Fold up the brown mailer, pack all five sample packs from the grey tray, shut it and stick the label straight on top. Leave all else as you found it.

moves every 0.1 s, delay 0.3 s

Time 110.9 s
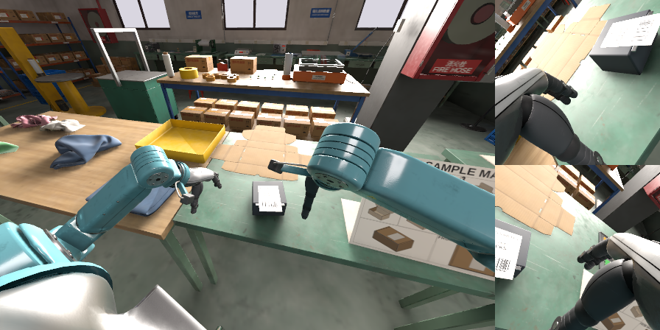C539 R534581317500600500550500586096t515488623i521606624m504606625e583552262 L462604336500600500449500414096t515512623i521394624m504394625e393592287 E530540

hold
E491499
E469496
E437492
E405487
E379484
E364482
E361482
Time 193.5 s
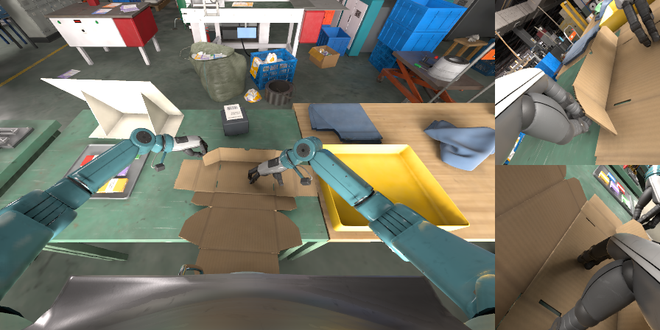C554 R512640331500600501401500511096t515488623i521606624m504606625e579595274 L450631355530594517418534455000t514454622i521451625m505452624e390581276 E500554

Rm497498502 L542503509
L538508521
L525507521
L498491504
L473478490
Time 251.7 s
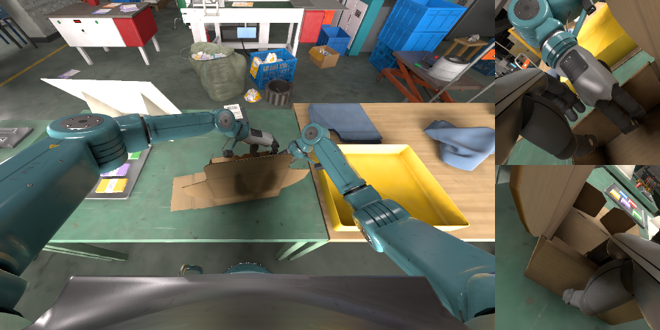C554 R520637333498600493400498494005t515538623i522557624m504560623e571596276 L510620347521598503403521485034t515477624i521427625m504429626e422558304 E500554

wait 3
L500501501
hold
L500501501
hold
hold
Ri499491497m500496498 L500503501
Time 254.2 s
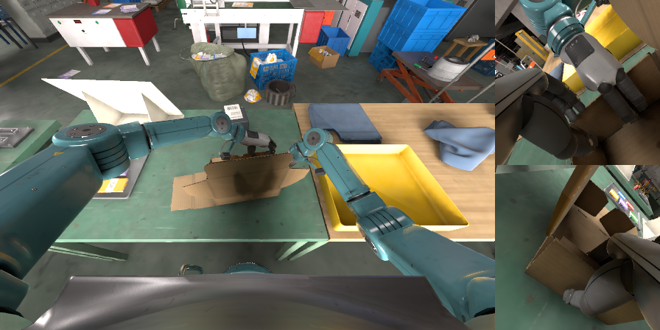C554 R520638333497600500400497494004t515539623i521557624m504560623e572597274 L509622349525597504405525484034t515477624i521426626m504430625e421561303 E500554

Rt500499500i500501500m500501500 Li500512498
Rt500499500i500501500m500501500 Li500512498
Rt500498500i500502500m500502500 Li500513498
Rt500498500i500502500m500502500
Rt500497500i500503500m500503500 Li499513498
hold
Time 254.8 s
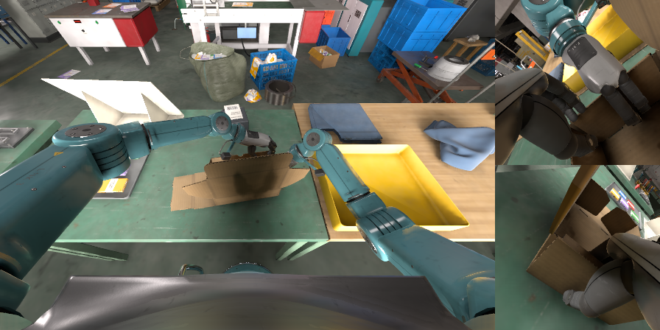C554 R520639333498600500400498494008t514537623i521559624m504561623e572597274 L510622349525597504405526484033t515477624i521427626m504430625e421561303 E500554

Li499514498
Rt500496501i500502500m500501501
Rt501495501i500503500 Li499514497
Rt501495501i500503501m500501502
Rt501496501 Li499514497
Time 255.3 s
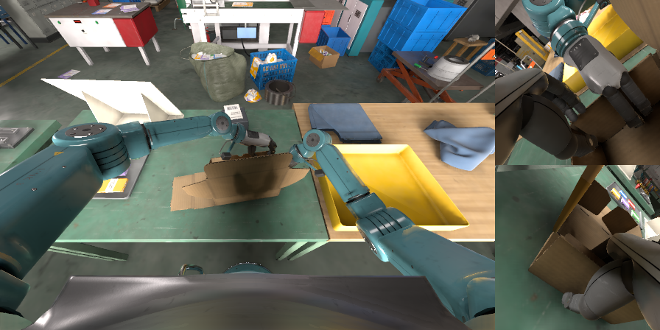C554 R520639333498600500400498494014t514534623i521562624m504564623e572598274 L510622349525597504405525484033t515477624i521428626m504430625e421561303 E500554

Ri500501501 L494519500
Ri500501500m501501500 Li499514497
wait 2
Li499515497
R499502502
Lm500499500
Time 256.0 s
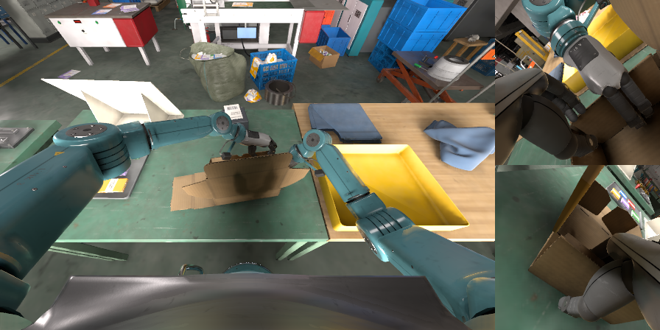C554 R520639333498600500400498494024t515527624i521566625m505567625e572598274 L510622349525597504405525484032t515477624i521429625m504430625e421561303 E500554

Li500515497
Lm500498500
hold
L494518499
L495516499i499516496
L496513500
L497511500m501499501
L497509500
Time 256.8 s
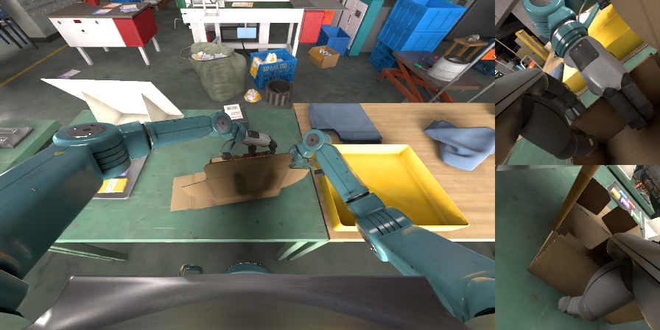C554 R520639333498600500400498494024t515527624i521566625m505567625e572598274 L510622349525597504405525484033t515477624i522429626m504429625e421561303 E500554

L497506500
L497504500
L499503500i499512497
L500501500i499509498m499495502
Rm499498500 L500499500i499504499m499499500
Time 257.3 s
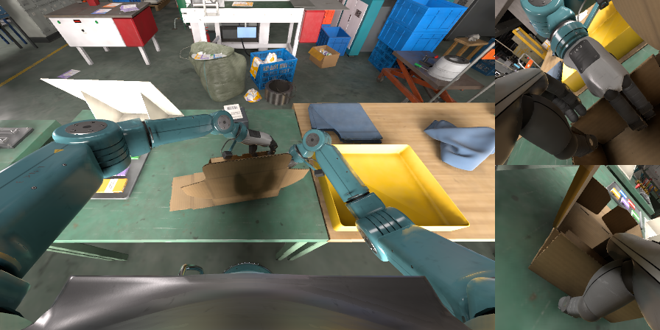C554 R520639333498600499400498494024t515527624i521566625m505567625e572598273 L510622348523597503404523484029t515477624i521434625m505432624e422560304 E500554

L500496500i500501500
L501493500i501491502m500501499
Rm500498499 L501494500i501489503m500501500
Li501490502
hold
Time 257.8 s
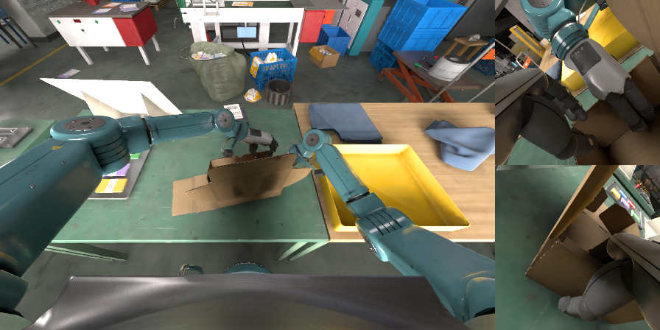C554 R520639333498600499400498494024t515527624i521567625m504567626e572597273 L510620348521598503404521484026t515476624i520442623m504429625e422558304 E500554

hold
R500499500i500496500m501500500
R500498500
R500498500i500496500
R500498500
R500497500t501516496i499492498m500496499
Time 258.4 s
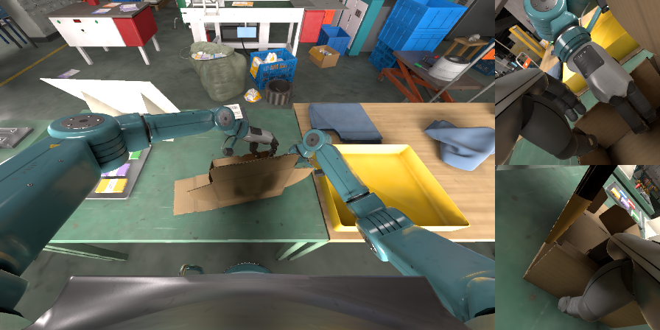C554 R520639333498600499400498494024t515527625i521566625m504566625e572597273 L510619348521598503404521484032t515476624i521430625m504430626e422557304 E500554

R500497500t503531488i499483493m500491496
R500497500t505539481i499476489m500487495
R500498500t503527486i499479490
R500499500t503526487i498478489m500490496
Ri497477489m500489496
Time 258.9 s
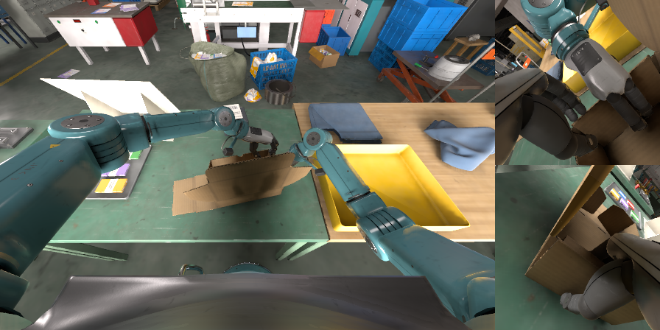C554 R520638332498600499400498494007t516538622i521558624m505563624e572597273 L510619348521598503404521484032t515476624i521430625m504430626e422557304 E500554

Rt503527486m500489496
Rt504528486i499477489m500489496
hold
hold
hold
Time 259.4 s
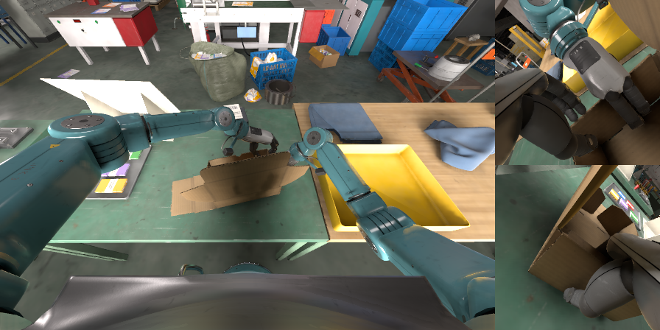C554 R520637332498600499400498494004t515540622i520557624m504560624e572597273 L510619348521598503404521484032t515476624i521430625m504430626e422557304 E500554

hold
hold
R500499499
Rm501489494
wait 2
R500501500t502523490i499482492m500491496
R500503500t501518493i499485494m500492497
R500504500t501515494i500487495m500493497
R500504500t501513495m501494497
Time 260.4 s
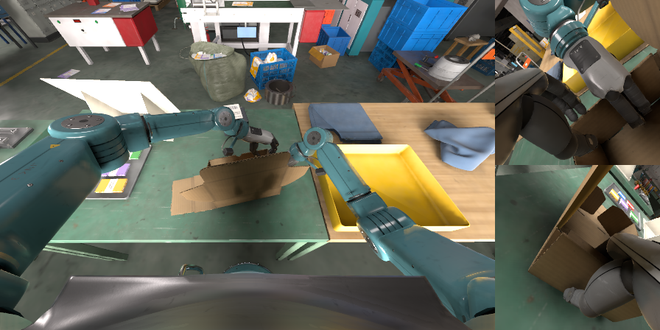C554 R520637332498600499400498494003t516540622i521557624m504560624e572597273 L510619348521598503404521484032t515476624i521430625m504430626e422557304 E500554

R500504500t501512495i500488495
R500504500t500511496i499489495m500495497
Rt500510497i499490496m500496498
Rt500510497i500491496
Rt500511497i500490497m500495499
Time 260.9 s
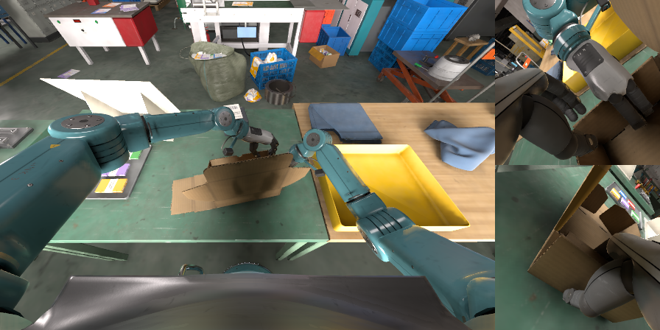C554 R520639332498600499400498494005t515538623i521556624m505560624e572597273 L510619348521598503404521484032t515476624i521430625m504430626e422557304 E500554

Ri500491497
Rm500495498
Rt500512496i499490496m500494497 L499503500
L498507500
L497509500
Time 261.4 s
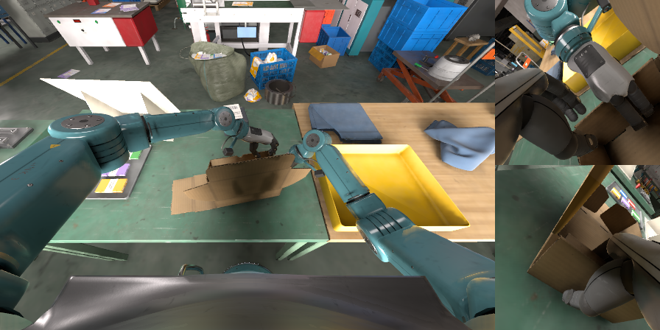C554 R520640332498600499400498494005t515537623i521556625m504559624e572598273 L510619348521598503404521484032t515476624i521430625m504430626e422557304 E500554

L497510499
R500500500 L497511499
R500500500 L496514499
R500501500 L495517499e501504499
L494520498i499503500e502505499
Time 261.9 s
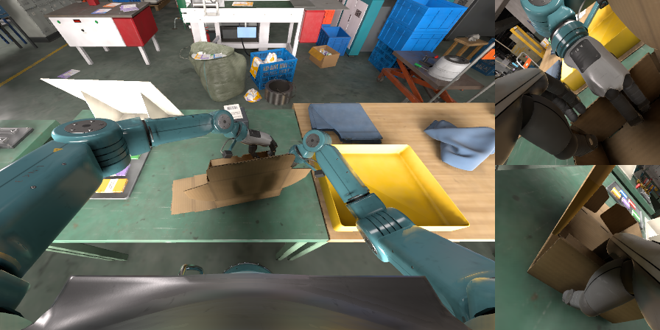C554 R520640332498600499400498494005t515537623i521556624m504559624e572598273 L510622348522598504404522484033t515476624i521428626m504430625e422559304 E500554

L494522498i499504500
L494525498i499506500
Li499508500
Li499511500
Li500514499
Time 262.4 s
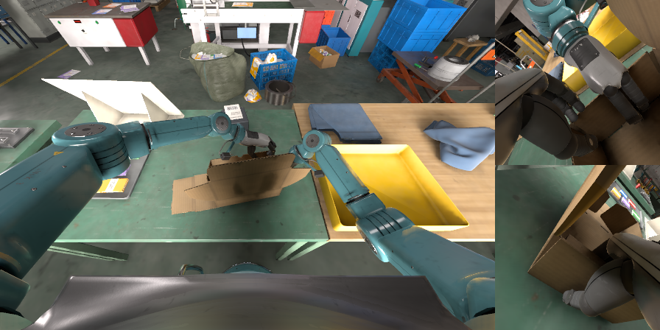C554 R520640333498600500400498494005t514537623i521556624m504559624e572598273 L509623349525597504405526484035t515477624i521424625m504430625e421561303 E500554

Li500516499
Li500518498
Li499519498
Rt501509497i500493497m500496498 Li499519497
Rt500503499i500498499m500498499 L495524498i499519497
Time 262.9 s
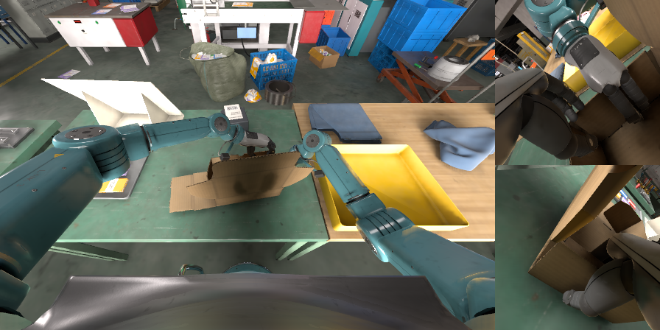C554 R520640333498600500400498494005t514537623i521555624m504558624e572598273 L509623349526596504405527484036t515477624i521421626m504430626e420562303 E500554

R500501501t500499500i500501500m500501500 Li499519497
Rt500499500i500501500m500501500 Li499519496
R500501501500500500500t500498500i500502500m500502500 Li499519496
Rt500498500i500502500m500502500 Li499520496
Rt501498500i500503500m500502500 Li499520496m500499500
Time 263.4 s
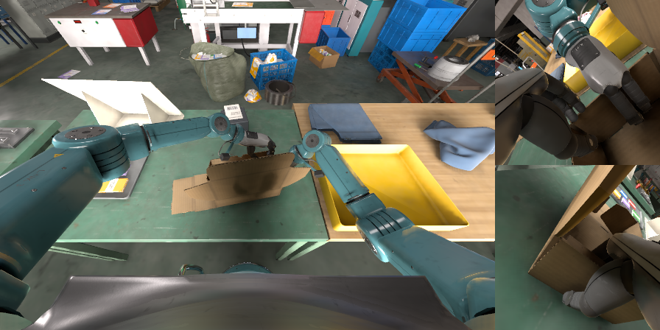C554 R520640333498600500400498494008t514536624i521557625m504560624e572598274 L509623349527596504405527484034t515477624i521426626m504430625e420562303 E500554

Ri500502500 Lm500498500
Rt501497500i500503500 Li500521495
Ri500503501m500501501
Rt500498501 Li500522495
R500501502 Li499522495
Rt500499500i500501500m500501500
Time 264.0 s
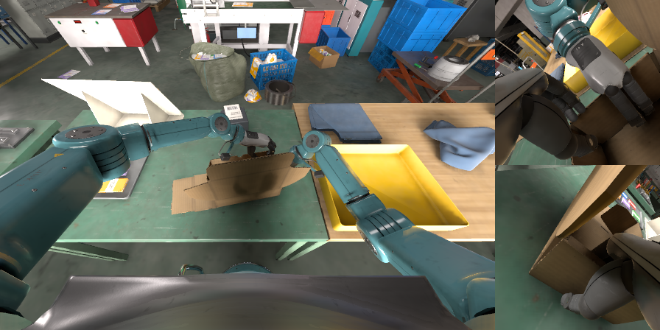C554 R520640332498600500400498494015t515532624i521561625m504562624e572598273 L509623349527596504405527484033t515477624i521427626m504430625e420562303 E500554

Lm500498501
Li499523494
R500501503
hold
R499501503 Li499524494
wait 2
Li499524493m500497501
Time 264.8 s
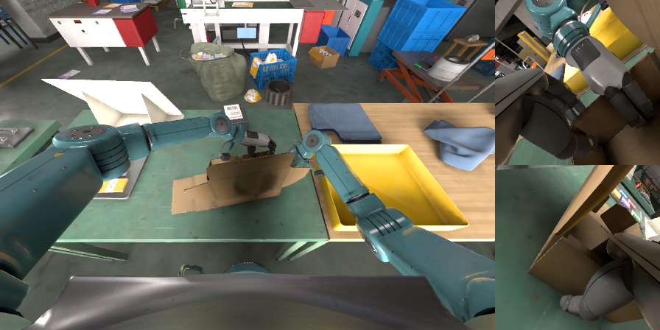C554 R520640333498600500400498494019t514530624i521564625m504564625e572598274 L509623349527596504405527483033t515477624i521428626m504430625e420562303 E500554

Li499525493
R500492501t501494500i500506500m501506500
R501474501t501488500i500512500m501512500
R502460499t500484500i500516500m500516500 Li499525493
R504454495t500482500i500518500m500517500
R514460496498500501500t500482500i500518500m500518500 Li499526493m500496502
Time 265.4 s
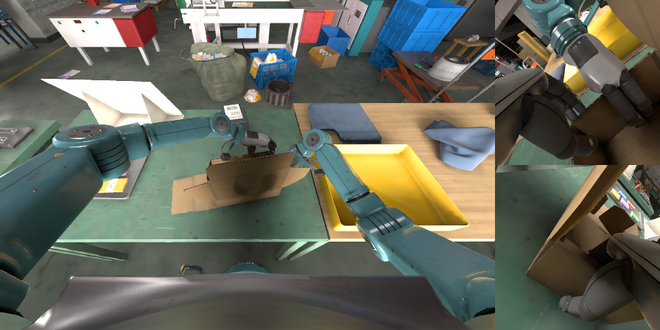C554 R520637333498600500400498494025t515527624i521567625m504567625e572598274 L509623349527596504405527483032t515477624i521428626m504430625e420562303 E500554

R528471502494501504500t500481500i500518500m500518500 Li499526492
R535484508491503506500t500483500i500516500m500518500
R533493512489506506500t500485499i500511499m500514500
R524499512488509504500i500508499m500509500 Li499526492
R514503511487512503500 Lm500495502
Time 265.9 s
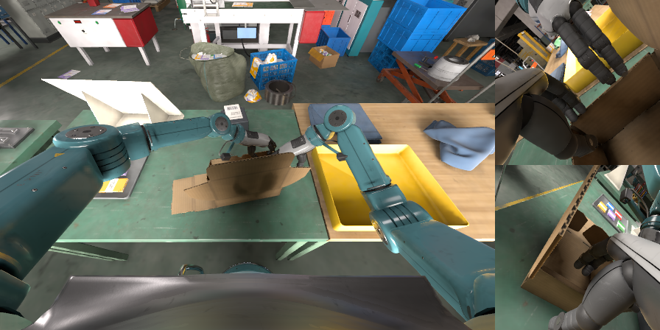C554 R528617331494600495400494495080t515500624i521595626m504595625e578593276 L510623349527596504405527483032t515477624i521429626m504431625e421562303 E500554

R507505511488513502500
R504506511488514501500 Li498527492m500494502
R504506511488514501500
R505505511488514502500
R505505511488514502500 Li500527491m500493502
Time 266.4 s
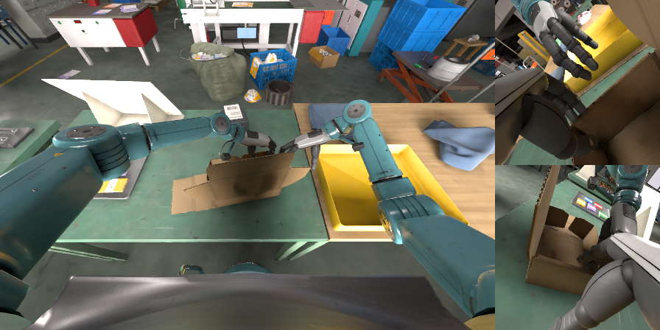C554 R538616336484596476402488517096t515488623i521605625m504606625e581590279 L510623349526596505405527483032t515477624i522429626m504431625e420562303 E500554

R505506510488514501500
R503507510489513502500
R499507511489513504500
R496508511489514506500 Lm499492502
R495508511490514506500
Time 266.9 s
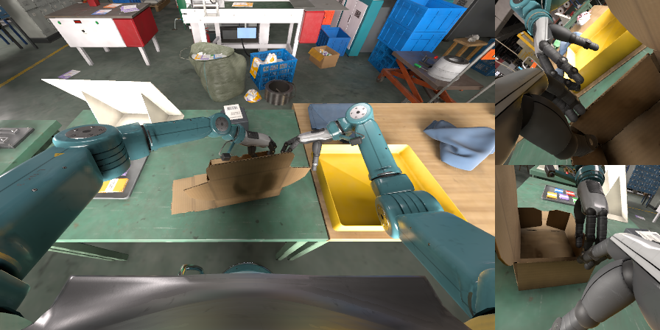C554 R540618340473588461411492545096t515488623i521605625m504606625e580588281 L510622349526596504405527484032t515477624i520429626m504431625e420562303 E500554

R495509510491514506500
R495509511491514506500 Lm499492502
R495510510490514506500
R494509510490514506500 Lm499491503
R492510511490514507500
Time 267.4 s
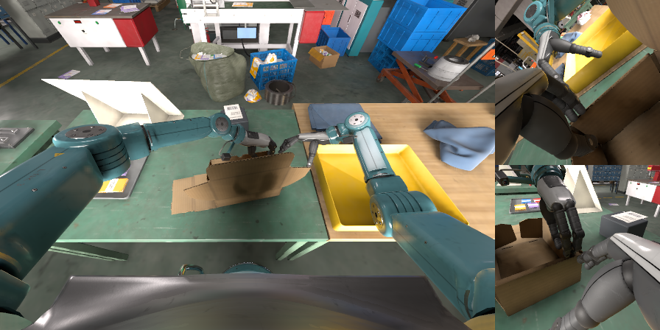C554 R537621344452575455426494567096t515488623i521605625m504606625e577589282 L510622349526596504405527484032t515477624i520429626m504431625e420562303 E500554

R489512514490512508500
R484513513491509508500 Li500527490
R476511508494505507500
R473508501497502504500 Lm499490503
R475505495499501501500
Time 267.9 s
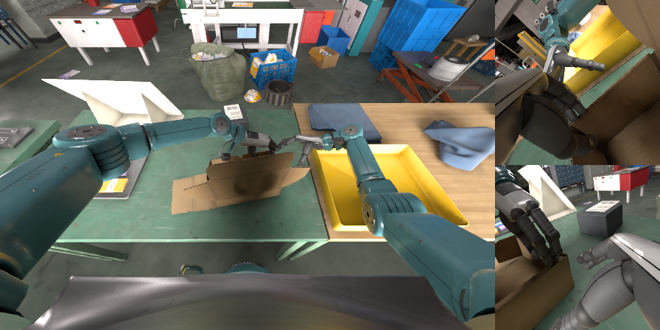C554 R532626350432559456445499583096t515488623i521605625m504606625e573590282 L510622349526596504405527484032t515477624i520429626m504431625e420562303 E500554

R483503493
R492501497
R498501501 Lm499489503
hold
hold
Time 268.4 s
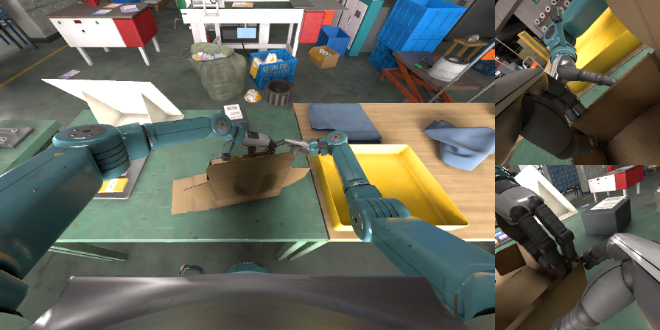C554 R520628348428553456448500585096t515488623i521605624m504606625e567594280 L510623349526596505405527483032t515477624i521429625m504431625e420562303 E500554

R500501498
R501501494 Lm499488504
R502502492 Li500527491
R501502493
R501502496 Li499528491
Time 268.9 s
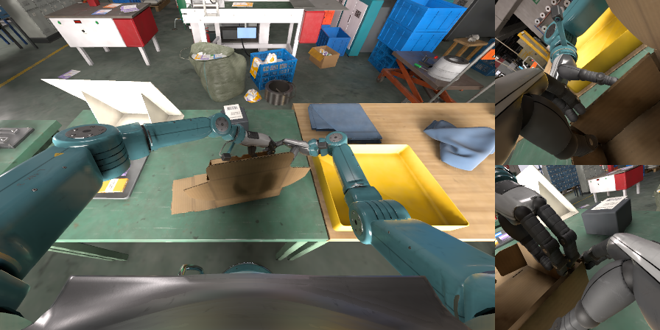C554 R520628347428553456448500585096t515488623i521606624m504606625e567595279 L510623349526596505405527483032t515477624i521429625m504431625e420562303 E500554

Lm498487504
R500502499
Ri501495502
Ri501494502
hold
R500502501i501493503
R505503508i501492503 Lm499487503
